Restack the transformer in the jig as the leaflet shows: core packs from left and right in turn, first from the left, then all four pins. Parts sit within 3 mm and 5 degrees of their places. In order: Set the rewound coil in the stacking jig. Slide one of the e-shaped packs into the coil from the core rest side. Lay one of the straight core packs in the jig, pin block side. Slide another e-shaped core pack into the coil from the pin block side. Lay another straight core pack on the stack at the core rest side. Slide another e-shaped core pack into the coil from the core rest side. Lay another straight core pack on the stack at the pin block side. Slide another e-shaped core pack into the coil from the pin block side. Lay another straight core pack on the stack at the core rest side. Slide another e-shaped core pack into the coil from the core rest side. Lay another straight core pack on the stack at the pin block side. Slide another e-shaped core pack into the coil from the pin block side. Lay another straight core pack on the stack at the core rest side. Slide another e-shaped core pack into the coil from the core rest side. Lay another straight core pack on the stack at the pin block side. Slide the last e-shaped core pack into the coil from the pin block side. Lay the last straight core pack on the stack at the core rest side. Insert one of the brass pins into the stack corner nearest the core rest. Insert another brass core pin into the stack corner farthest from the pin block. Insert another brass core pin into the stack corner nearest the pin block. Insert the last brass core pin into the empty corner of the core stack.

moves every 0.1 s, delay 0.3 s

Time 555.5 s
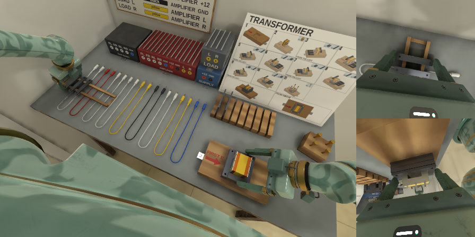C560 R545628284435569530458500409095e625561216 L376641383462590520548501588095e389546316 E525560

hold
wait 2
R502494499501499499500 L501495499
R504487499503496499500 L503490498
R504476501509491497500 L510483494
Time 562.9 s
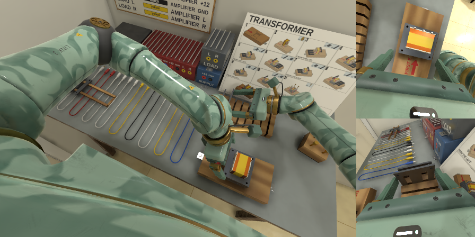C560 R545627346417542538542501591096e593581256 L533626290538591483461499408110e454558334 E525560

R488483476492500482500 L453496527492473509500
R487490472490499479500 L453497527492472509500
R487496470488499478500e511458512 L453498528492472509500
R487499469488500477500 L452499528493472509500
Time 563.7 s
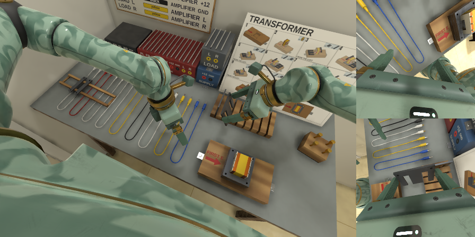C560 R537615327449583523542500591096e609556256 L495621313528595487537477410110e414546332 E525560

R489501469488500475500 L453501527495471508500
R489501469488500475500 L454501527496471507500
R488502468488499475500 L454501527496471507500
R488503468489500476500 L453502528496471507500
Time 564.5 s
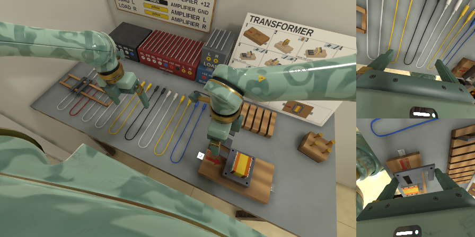C560 R528618299524597490542499591096e577533282 L451622339516598492597483483110e384540312 E525560

R501515491 L454503527499471506500
R502510496 L455503527499471506500
R501505498 L454504527500470506500
R500501500 L454505528500470505500
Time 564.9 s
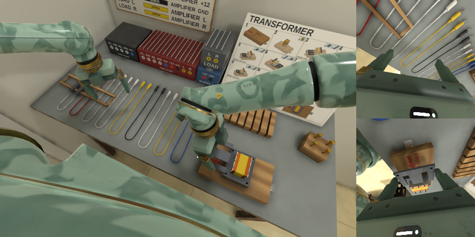C560 R527624292538591484542499591096e567536285 L434623350511599495597491521110e380540307 E525560

L454506527501471505500
L455508527501472505500e505499507
L457510526501475504500e508500510
R500499500500500499500 L462514524502480503500e510502512
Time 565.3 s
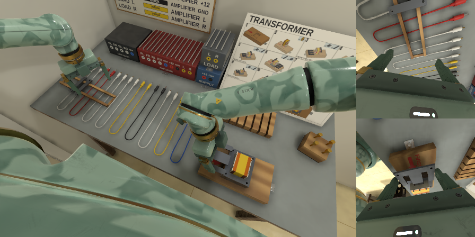C560 R527626292538591484542499591096e567538285 L411625363504600498575499567110e379540306 E525560

L469518519501487503500
L480518513501493502500
L490516506
L497511502
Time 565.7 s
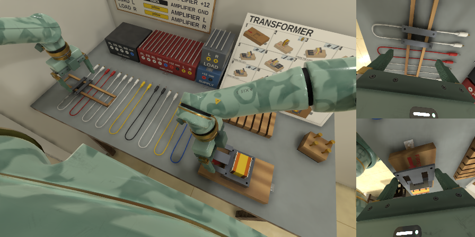C560 R527627292539591484542499591096e566538285 L395630372500600499552501585110e382541310 E525560

R500499499 L500505501
L501502500
hold
hold
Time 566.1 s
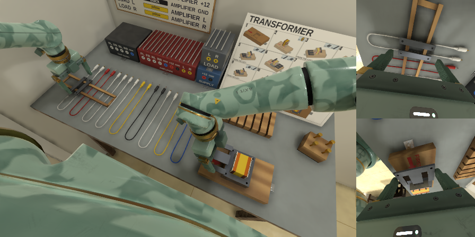C560 R527627292539591484542499591096e566538285 L391637375499600500549501587110e386544314 E525560

hold
hold
R501500499 L500502499
R502501499 L500506499
R503502498 L500510498
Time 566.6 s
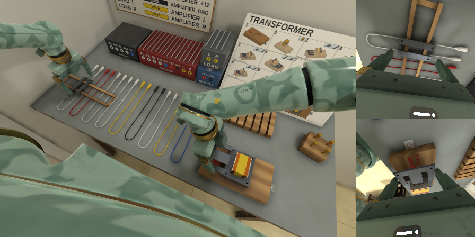C560 R527627292539591484542499591096e566538285 L391637375499600500549501587110e387544314 E525560

R505502497499500500500 L500511498
R508501496 L500508499500499499500
R512500494 L500504499
R517500492 L500501499500500500500
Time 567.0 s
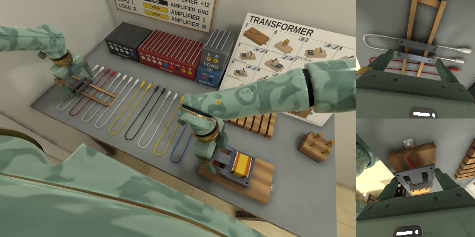C560 R528627292539591483542499591096e567538284 L391640375499600500549501587110e387545315 E525560

R520500490 L500499500500500500475
R520499490 L500499500500500500500
R517499492
R511500494
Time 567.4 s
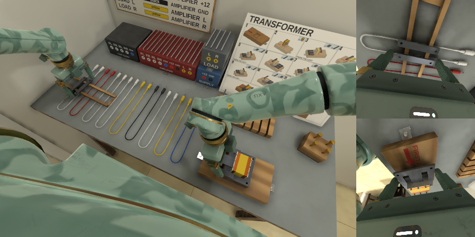C560 R535628288539591483542499591096e573538283 L391642375500600499548501588109e388546315 E525560

R505500497
hold
R500499499
R500499499
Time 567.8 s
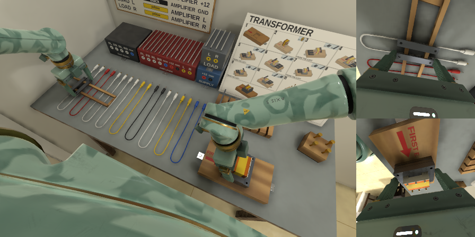C560 R541628286539591483542499591096e578537281 L391642375500600500548501588095e388546315 E525560

hold
hold
R500499500500500500514
hold
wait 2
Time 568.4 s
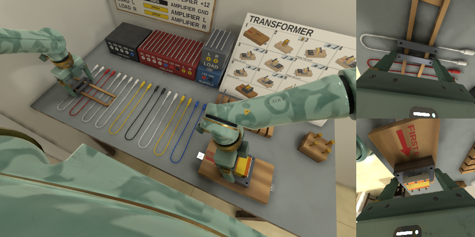C560 R541628286539591483542499591103e578537281 L391642375500600500548501588095e388546315 E525560

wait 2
R498495500 L501496499
R496489502501500501500 L503491496
R496480507503500505500 L510484490
R498474511505500510500 L517478484
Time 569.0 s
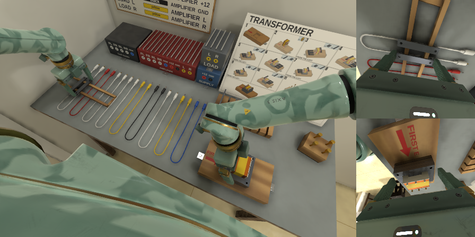C560 R540627286539591483542499591110e578536281 L391641375500600499548501588095e388546315 E525560

R502473518507500515500 L528476477
R506476525508500519500 L536478472
R509483531509500522500 L542481471499501500500
R511491535510500523500 L545484472499503500500
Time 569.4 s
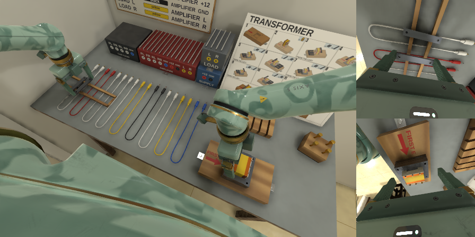C560 R539619290529595488542499591110e583531279 L397635370499600500548500588095e384542311 E525560

R513497538511500523500 L546486472499508500500
R514501539511500523500 L546487472499515499500
R513504538511500523500 L546488472499522499500
R513506538511501522500 L546490472499528500500
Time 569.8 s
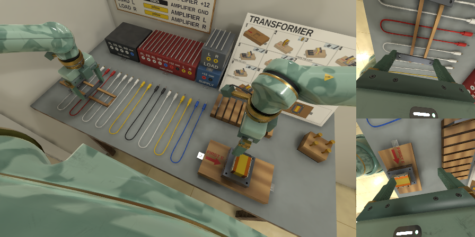C560 R543612304496600501542500591110e601531268 L415627358499600500551501586095e378540305 E525560

R514507538511501522500 L547490472499531500500e512499516
R514508537511500523500 L547490472500532500500e515497519
R514510535510500521500 L547490473500533499500e520498522
R513510532508501518500 L547491472499534499500e525500525
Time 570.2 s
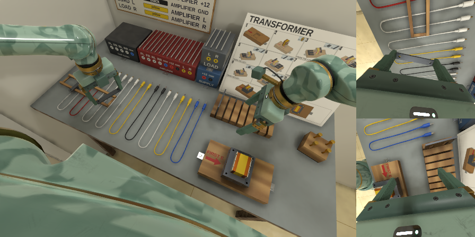C560 R549614321463592516542500591110e612543257 L435622346499600500578501562095e380540307 E525560

R509508525506501513500 L546492473499535500500e528500527
R505506516504500508500 L546492473499534500500e532499528
R502503508 L546491472499534499500e539497528
R500501502501500501500 L546492471500534499500
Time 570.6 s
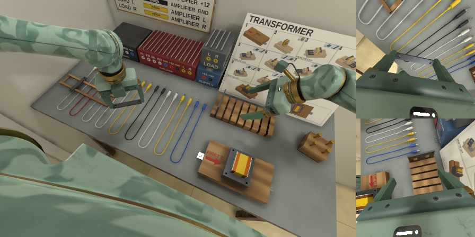C560 R555617336439574527542501591110e612557253 L455618334499600500599501516095e388539316 E525560

L546492472500534500500
L546493472500534500500
L546493472499533499500
L546493471499533499500
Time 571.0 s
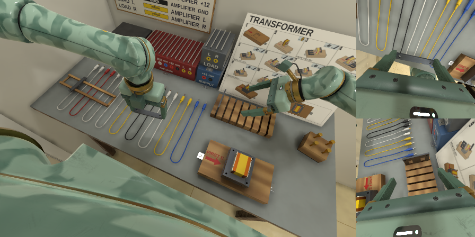C560 R556618339435570529541501591110e609561254 L476614322499600500594501465095e405538329 E525560

L545493471500534500500
L545494472500534500500
L546495471499533499500
L546495471499533499500
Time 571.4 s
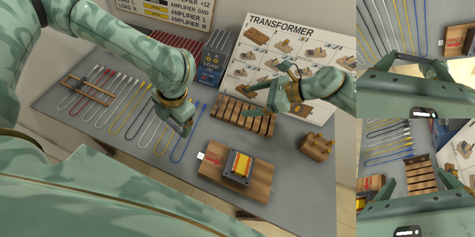C560 R556618339435570529541501591110e609561254 L499611309499600501558501419095e436538338 E525560

L546495471500534499500
L546496471500534499500
L546498471500532499500
L546500472500530499500
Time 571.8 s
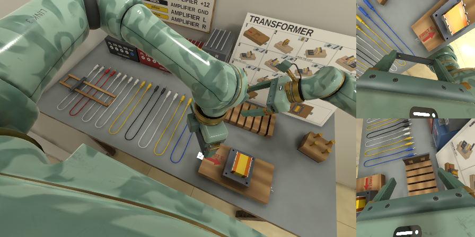C560 R556618339435570529541501591110e609561254 L516609298499600500517500402095e455539337 E525560

L546502472499524499500
L545505474499517499500
L542514480500510499500
L536522488501505499500
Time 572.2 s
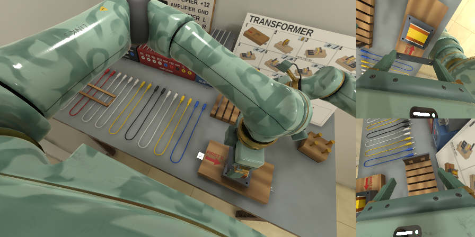C560 R556618339435570529541501591110e609561254 L539609283499600500466500406095e483544327 E525560

L524529499
L512533507
R499500500 L503529510
L498522509
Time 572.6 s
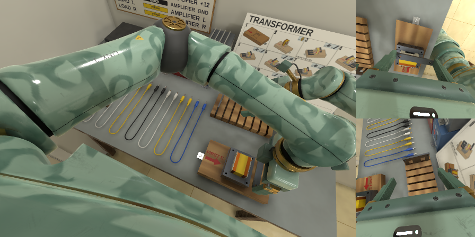C560 R556618339435570529541501591110e609561254 L554618277499600500456500410095e495552316 E525560

L497513506
L498506502
L499502501
hold
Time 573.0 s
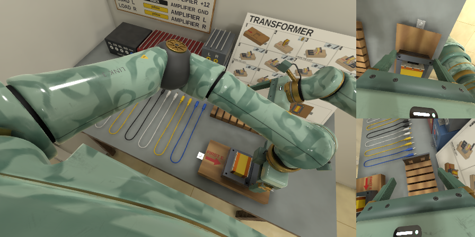C560 R556618339435570529541501591110e609561254 L555628280499600500457500410095e494558315 E525560

hold
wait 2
L498500501
L498502501
L497503501
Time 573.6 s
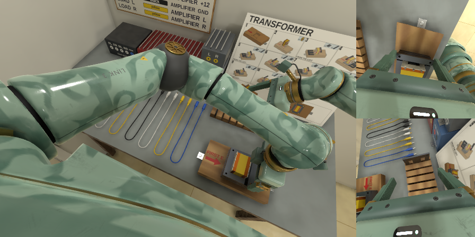C560 R556618339435570529541501591110e609561254 L554629280499600500457500410095e493559315 E525560

L496503501
hold
L498500500
L498500500
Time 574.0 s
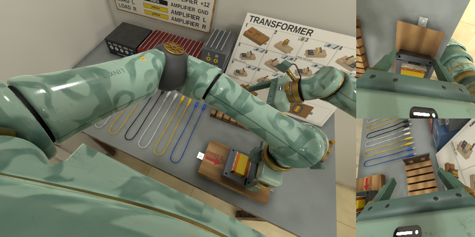C560 R556618339435570529541501591110e609561254 L553630281499600501457500410095e492559315 E525560

L499500500
hold
hold
L500500499500500500515
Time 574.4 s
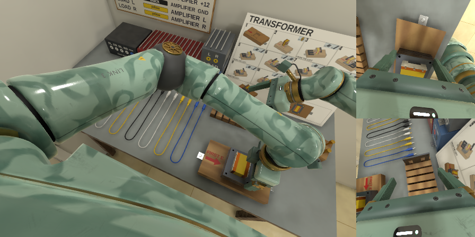C560 R556618339435570529541501591110e609561254 L553630281499600500457500410095e492560316 E525560

hold
hold
hold
L499499500
hold
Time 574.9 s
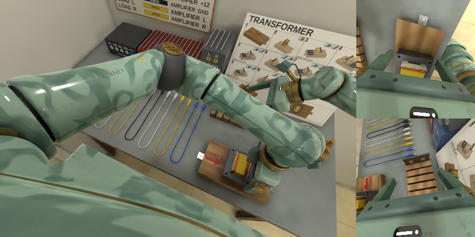C560 R556618339435570529541501591110e609561254 L553630281499600500457500410110e492560316 E525560

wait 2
R494503503 L498494501500499500500
R487507507 L495487503500498500500
R479512512 L486482508500492500500
R475517515 L475479514500484500500
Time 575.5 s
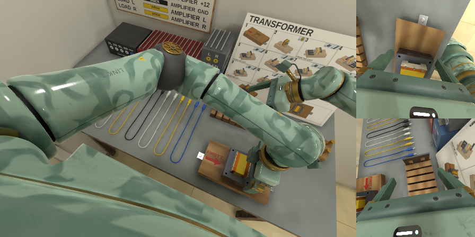C560 R555619339435570529541501591110e609561254 L552630281499600500457500410110e492560316 E525560

R477518514 L466482520500473500500
R482516510 L461487523500464500500
R491510505 L459491523500458501500
R497504502 L458494523500454501500
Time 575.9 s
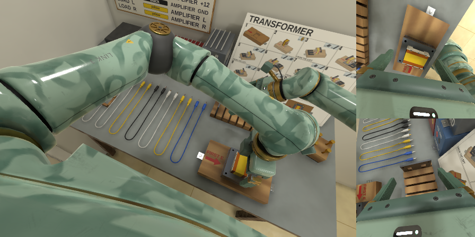C560 R545626345435570529541501591110e600566262 L543621287500600500480500402110e483552325 E525560

R499501500 L459496523500453501500
L459498524500453501500
L459498524500453501500
L458498523500453500500
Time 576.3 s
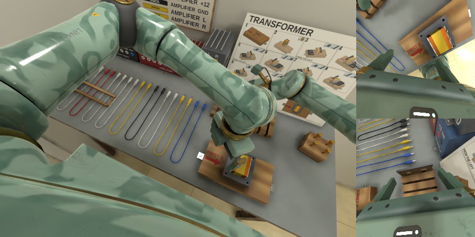C560 R543629347435570529541501591110e596568263 L527618296500600501537501407110e470546332 E525560

L458499523500454501500
L459499524500454501500
L460500523500454501500
L459500523500454501500
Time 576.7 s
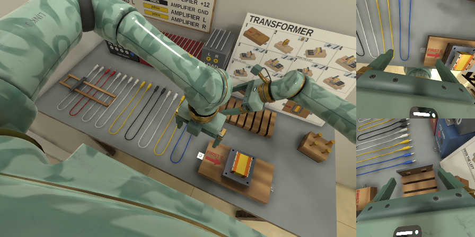C560 R543629347435570529541501591110e597568263 L507618308500600500592500461110e446539338 E525560

L459500523500454501500
L459500524500454501500
L460501524500454501500
L460501523501454500500
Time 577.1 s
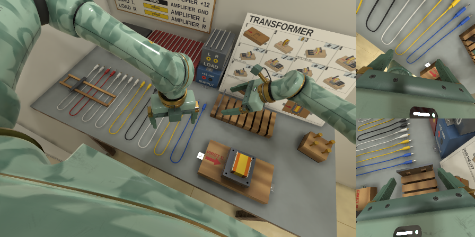C560 R543629347435570529541501591110e596568263 L491618317500600500598500522110e430537337 E525560

L460502523501455501500
L459502523500454501500
L459502523500454501500
L460502524500454501500
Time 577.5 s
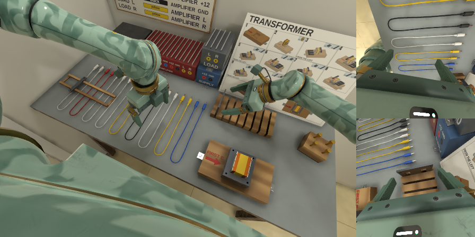C560 R543629347435570529541501591110e597568263 L474618327500600500560500580110e410536331 E525560

L460502524500455500500
L460502523501455500500
L460502523501454501500
L460503523500454501500
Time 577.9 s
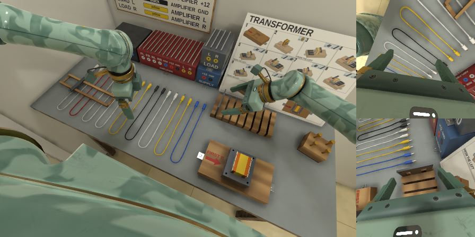C560 R543629347435570529541501591110e597568263 L456619337499600499494501600110e394536321 E525560

L460503523500455501500
L460503523500454501500
L460504523501454500500
L460504523501455500500
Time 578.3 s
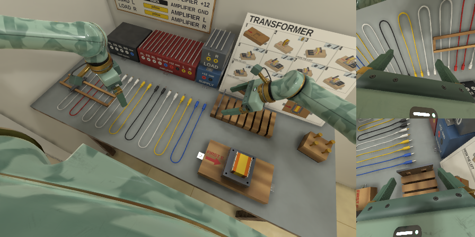C560 R543629347435570529541501591110e597568263 L438621348499600499432500573110e384537312 E525560

L459504523500454501500
L460505524500454501500
L461506523501455501500e501498503
L460506523501455501500
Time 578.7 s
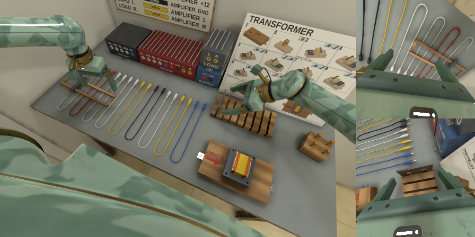C560 R543629347435570529541501591110e597568263 L418623359499600499400499502110e380538307 E525560

L460506524501456500500
L460509523501459500500
L462514522501467501500
L467518520500476501500
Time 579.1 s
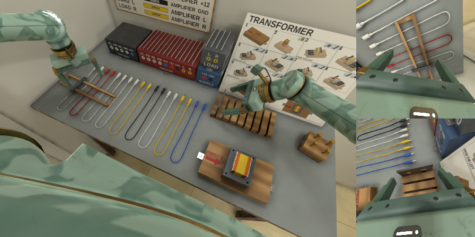C560 R543629347435570529541501591110e597568263 L401626370500600499422499438110e381538309 E525560

L478520514500487501500
L488518507501495500500
L495512502
L499506500
